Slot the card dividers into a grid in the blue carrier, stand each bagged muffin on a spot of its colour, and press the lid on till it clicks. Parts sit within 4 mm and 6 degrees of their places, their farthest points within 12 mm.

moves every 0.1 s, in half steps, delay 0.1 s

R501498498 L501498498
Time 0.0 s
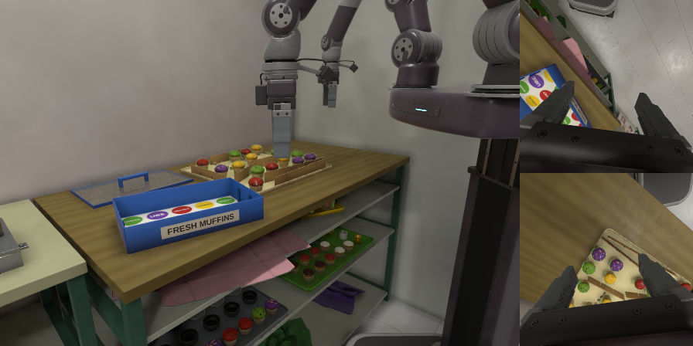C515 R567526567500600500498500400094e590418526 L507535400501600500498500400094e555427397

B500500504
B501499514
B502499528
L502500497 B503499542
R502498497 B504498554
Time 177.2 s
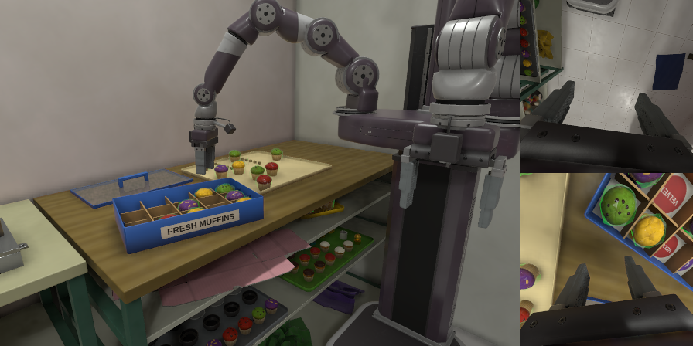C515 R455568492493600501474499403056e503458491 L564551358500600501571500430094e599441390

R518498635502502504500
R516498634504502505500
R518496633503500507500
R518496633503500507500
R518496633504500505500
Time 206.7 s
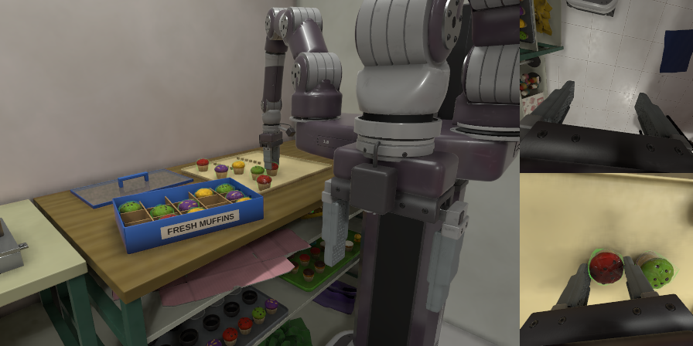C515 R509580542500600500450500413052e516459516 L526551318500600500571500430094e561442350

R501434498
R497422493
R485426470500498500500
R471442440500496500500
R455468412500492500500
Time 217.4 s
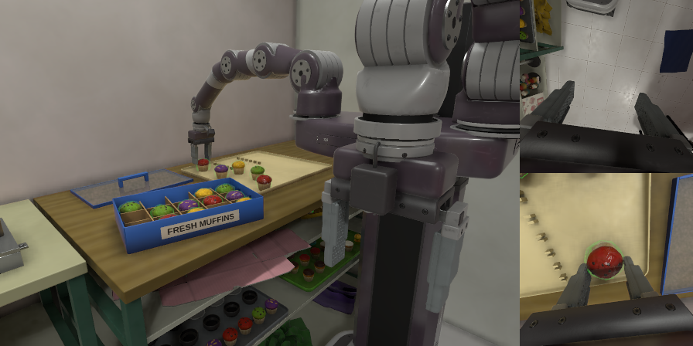C515 R438580564493599507429500430052e482489514 L526551318500600501571500430094e561442350

R503454499
R500430500
R501420494
R501430463500502500500
R503448427500506500500
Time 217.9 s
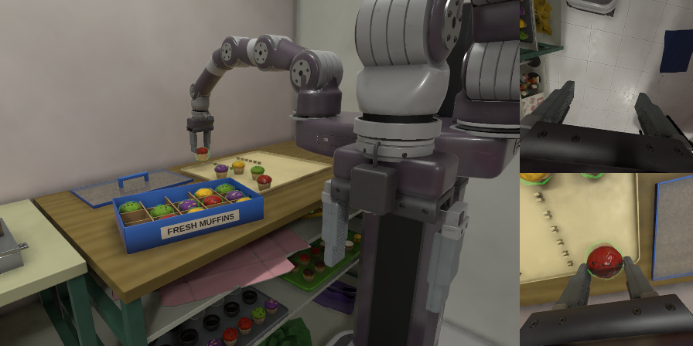C515 R438566563492599508429500430052e483479513 L526551318500600500571500430094e561442350

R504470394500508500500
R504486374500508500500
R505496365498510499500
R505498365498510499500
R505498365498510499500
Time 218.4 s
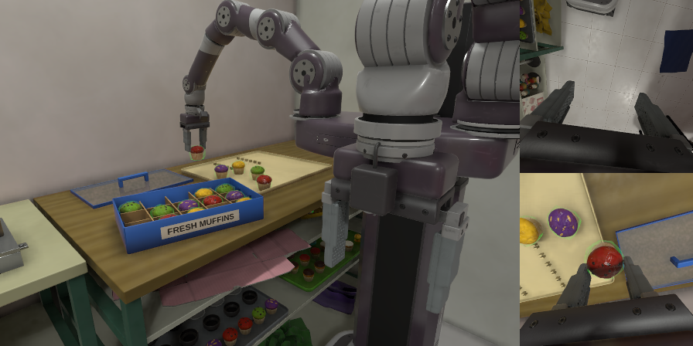C515 R439561533493599509424500435052e482458498 L526551318500600501571500430094e561442350

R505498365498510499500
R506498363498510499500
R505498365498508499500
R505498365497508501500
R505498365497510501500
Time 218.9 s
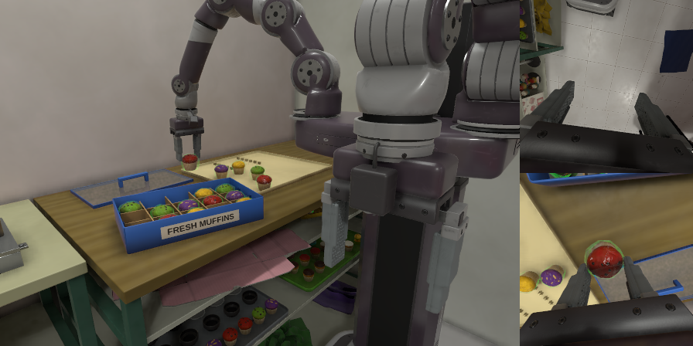C515 R439561498494599510419501442050e480448479 L526551318500600500571500430094e560442350

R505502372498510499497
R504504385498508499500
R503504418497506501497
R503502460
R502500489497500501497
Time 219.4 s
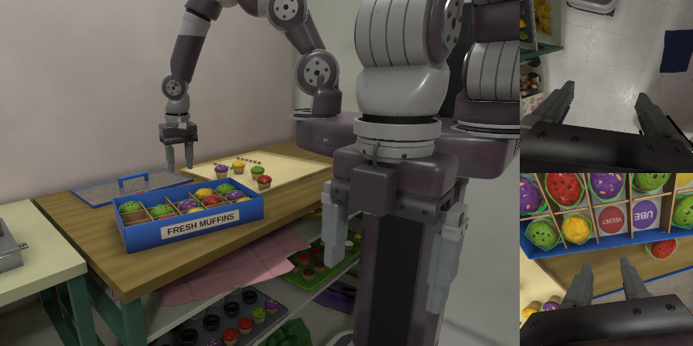C515 R440562471495599510415501448043e478445461 L526551318500600501571500430094e560441350

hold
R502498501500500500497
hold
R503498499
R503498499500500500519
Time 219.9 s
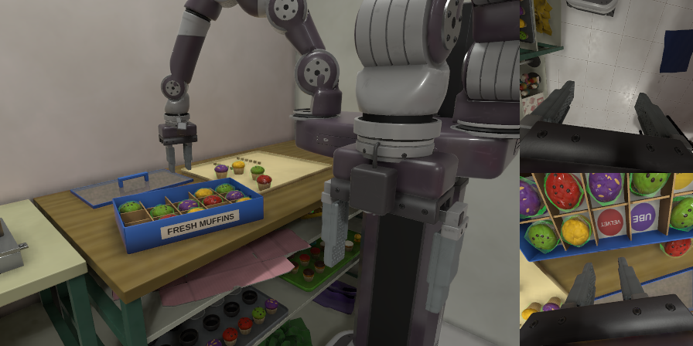C515 R439562470495599509415500448037e478446461 L526551318500600501571500430094e561441350

R489500495498498499500
R468504487498494499500
R447510479497490498500
R428514472495486497500
R415516467493484496500
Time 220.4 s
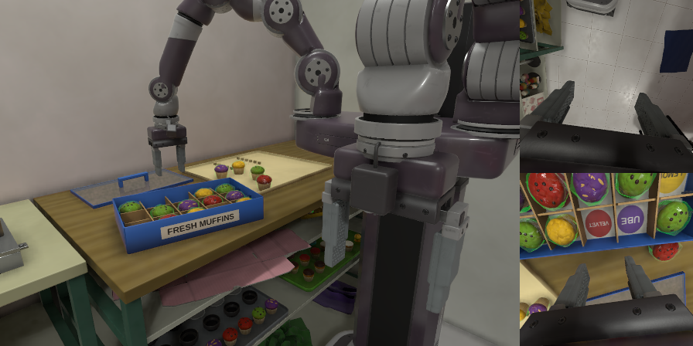C515 R431563467496600507417501444056e474449460 L526551318500600501571500430094e561441350

R403518464492482498500
R407518464492482498500
R421516468494484499500
R439510477496488500500
R458506484496492500500
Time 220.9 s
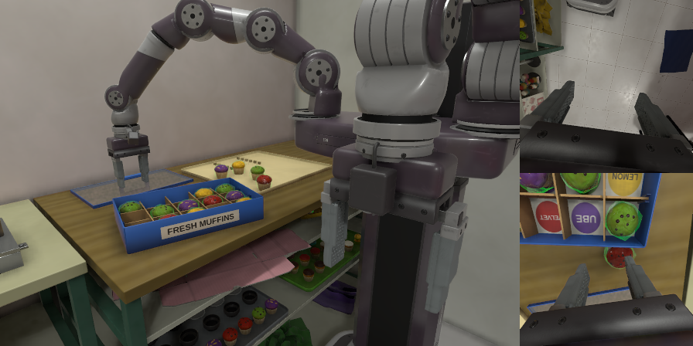C515 R408568459500600501427501432056e462465456 L526551318500600501571500430094e561441350

R476502490497494501500
hold
R500498500
hold
hold
hold
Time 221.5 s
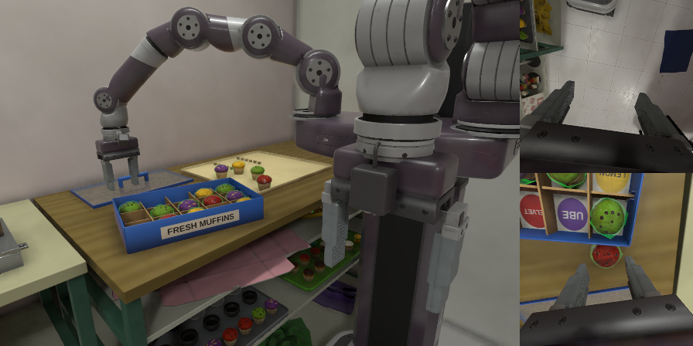C515 R403569457500600500429500429056e459471456 L526551318500600501571500430094e561441350

R503510499500500500504
R504526500
R504540500
R504544500
R503538499
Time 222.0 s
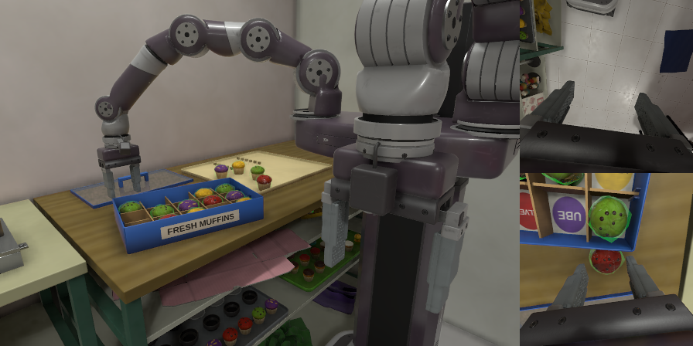C515 R403576457500600500429500429060e458475456 L526551318500600501571500430094e561441350

R503530499
R503516499
hold
hold
R504496500500500500497
hold
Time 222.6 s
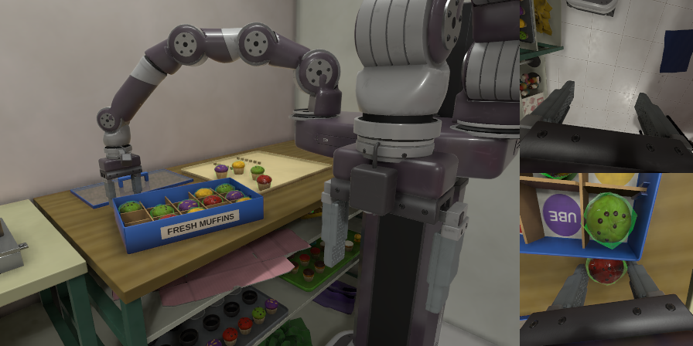C515 R403581457500600500429500429060e457480456 L526551318500600501571500430094e561441350

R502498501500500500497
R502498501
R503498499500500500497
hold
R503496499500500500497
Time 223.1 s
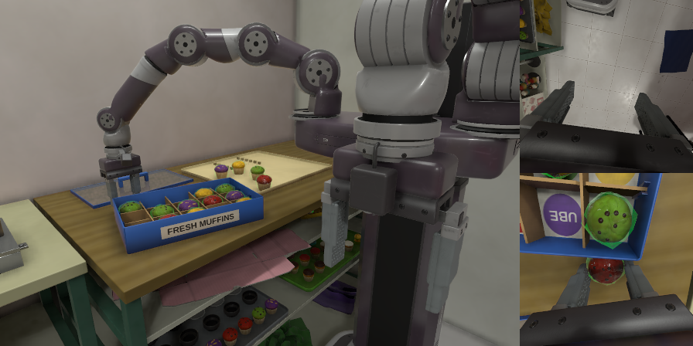C515 R403581457500600500429500429052e457480456 L526551318500600501571500430094e561441350

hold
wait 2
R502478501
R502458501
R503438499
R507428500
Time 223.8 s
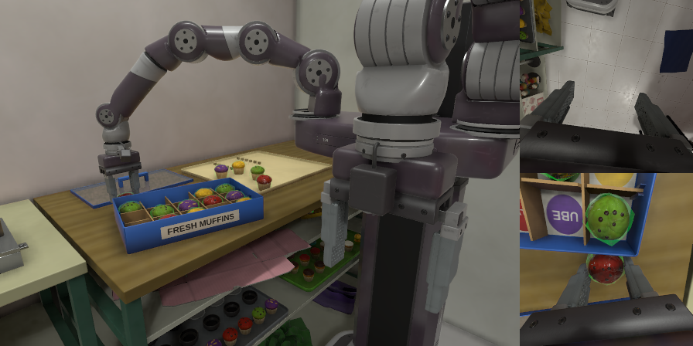C515 R403577457500600500429500429052e457477456 L526551318500600501571500430094e561441350

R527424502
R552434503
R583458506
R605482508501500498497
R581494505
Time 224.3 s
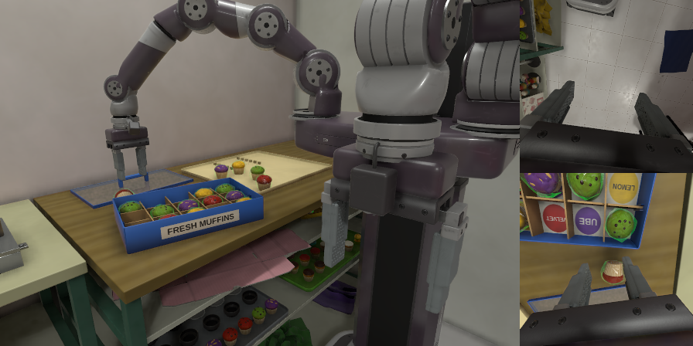C515 R413562458499600500429499429049e465459456 L526551318500600501571500430094e561441350

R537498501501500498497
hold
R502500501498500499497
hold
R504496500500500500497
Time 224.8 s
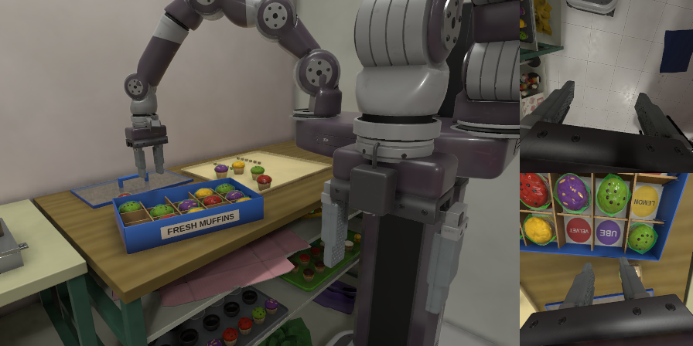C515 R423561458500600500429500429040e470453456 L526551318500600501571500430094e561441350

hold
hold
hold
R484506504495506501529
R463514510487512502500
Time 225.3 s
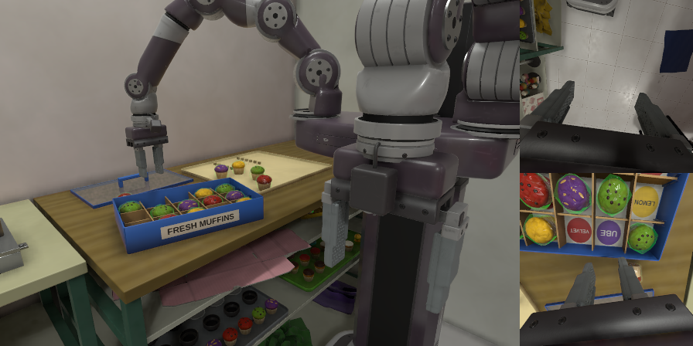C515 R423561458500600500429500429037e470453456 L526551318500600501571500430094e561441350

R443524517482516503500
R432530519479520504500
R429530520478522505500
R433528518478520505500
R448522513482516506500
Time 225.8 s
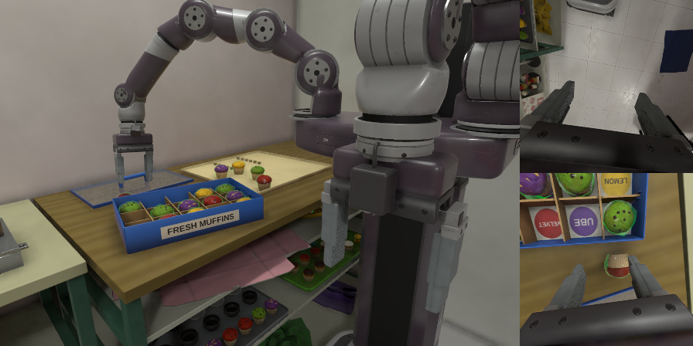C515 R408568462497599485419489442066e462467464 L526551318500600501571500430094e561441350

R463514510487512506500
R482504506
R496500502
hold
hold
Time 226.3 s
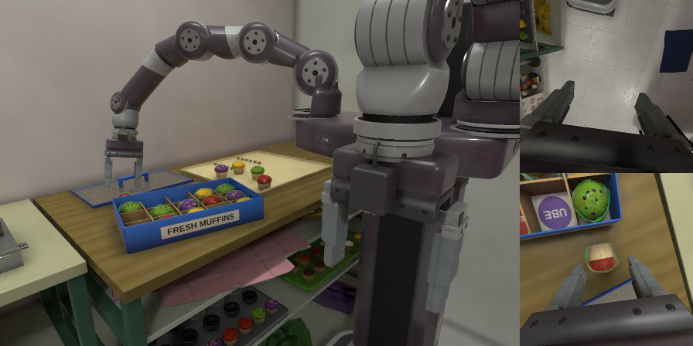C515 R399572464493597475415481450066e459476468 L526551318500600501571500430094e561441350

R503514499
R503532499
R502546501
R502548501
R503544499
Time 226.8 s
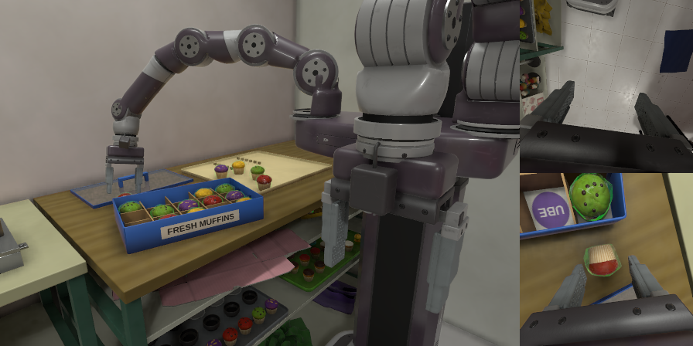C515 R399578464493597476415481450066e458481468 L526551318500600501571500430094e561441350

R503532499
R504516500
hold
R502498501
hold
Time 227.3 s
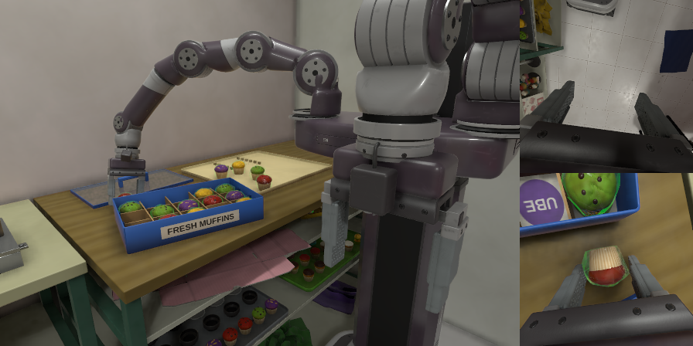C515 R399585465493597476415481450066e457487469 L526551318500600501571500430094e561441350

hold
R503498499500502500497
hold
hold
R503496499500500500497
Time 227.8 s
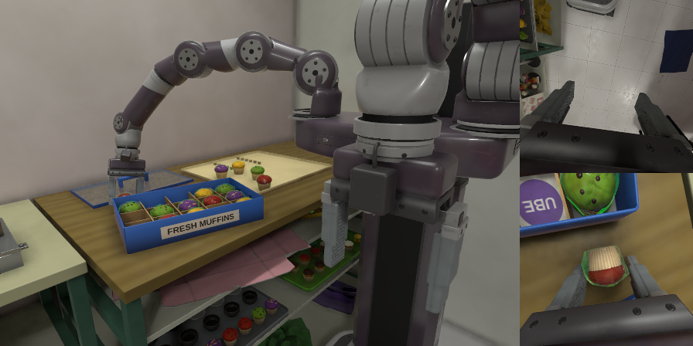C515 R399585465493597476415481451063e457487469 L526551318500600501571500430094e561441350

hold
R503496499499500502497
hold
R503498502500500500497
hold
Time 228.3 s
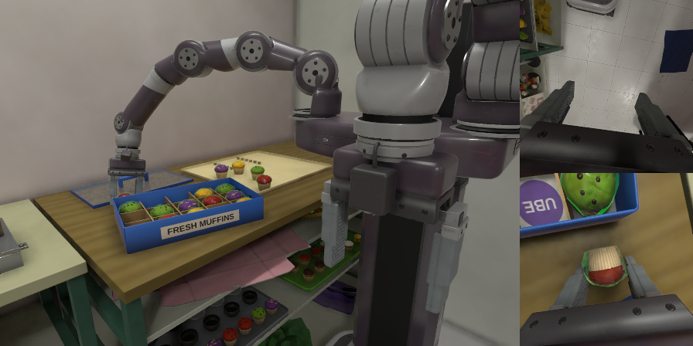C515 R399585464492597475415480451054e457487469 L526551318500600501571500430094e561441350

R503498499500500500497
hold
R503496499500500500497
hold
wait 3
R503478499502498501500
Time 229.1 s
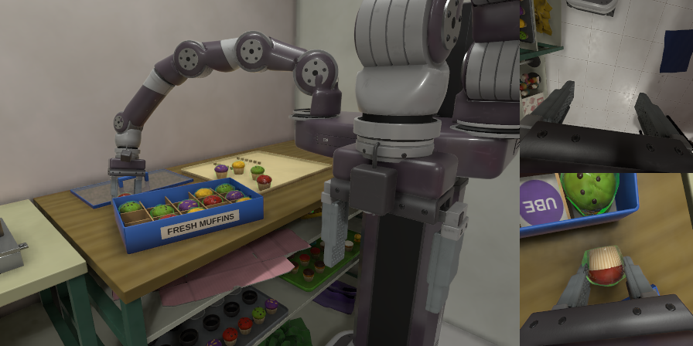C515 R399585465493597475415481451051e457487469 L526551318500600501571500430094e561441350

R503462502503494502500
R507464504509484505500
R510480506516472508500
R511490509520462513500
R510494511522458514500
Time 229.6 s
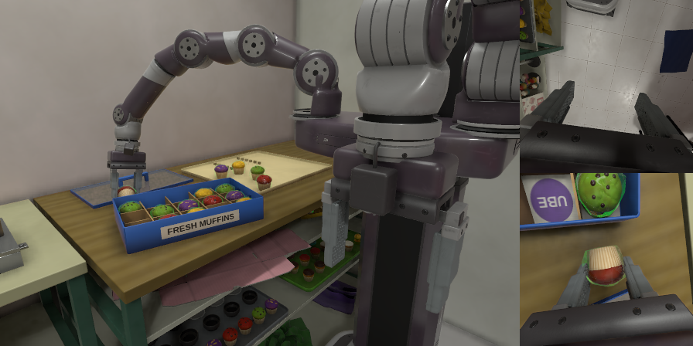C515 R400580465492598481422482440051e458481467 L526551318500600501571500430094e561441350

R511496509522456518500
R513494510522454521500
R512492512521454522500
R513494510519454523500
R511494509515454525500
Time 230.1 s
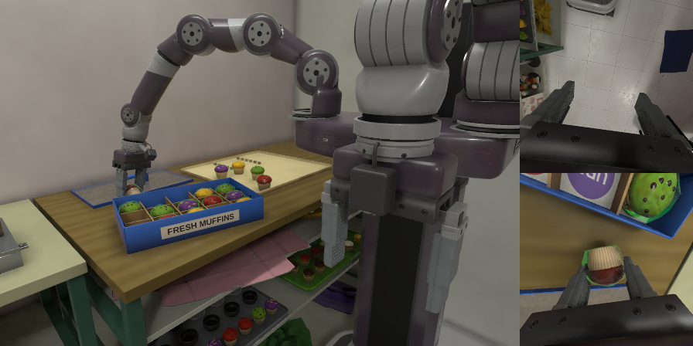C515 R402579468479598495456486411051e461473464 L526551318500600501571500430094e561441350

R511494509512454526500
R512494512509454527500
R513494513508454529500
R514494511506452529500
R516498508503452530500
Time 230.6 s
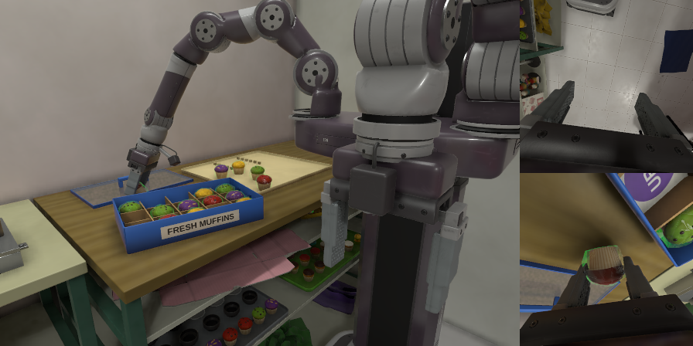C515 R404578471458590492499491400051e471473467 L526551318500600501571500430094e561441350

R516498505498452529500
R516498505497452528500e543546526
R513496506494452529500e520534536 Le503502502
R512494507491454530500e504530543 Le502500501
R512494507489456529500e496532545 Le497500498
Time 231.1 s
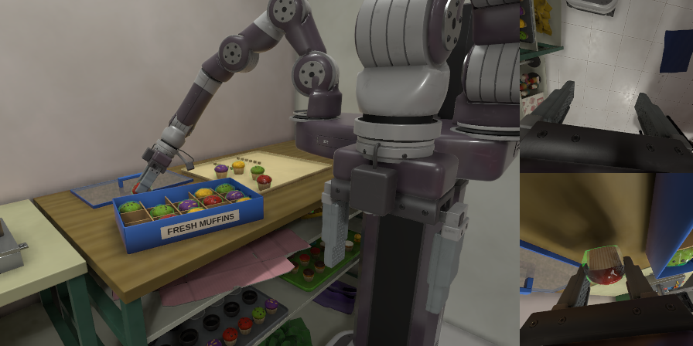C515 R407577473443577470543496410051e486485473 L526551318500600501571500430094e561442350

R510496506489458526500e492538544 Le497500498
R510498504489464519500e489540538 Le497500498
R510504504491472515500e483530536
R508514502494482510500e477520530
R506522501e478514521
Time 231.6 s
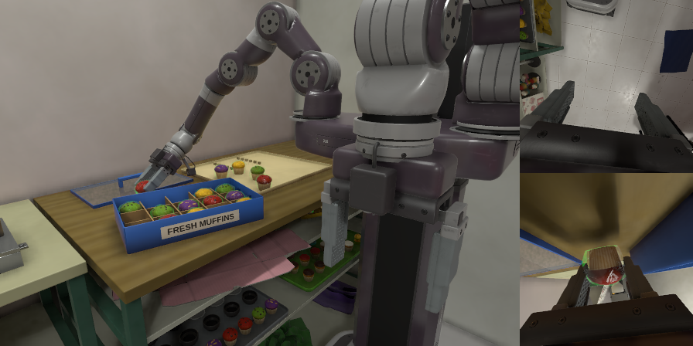C515 R409577474444561443571500430051e483494483 L526551318500600501571500430094e561441350

R505516499499498502500
R503504499
hold
hold
R503498499
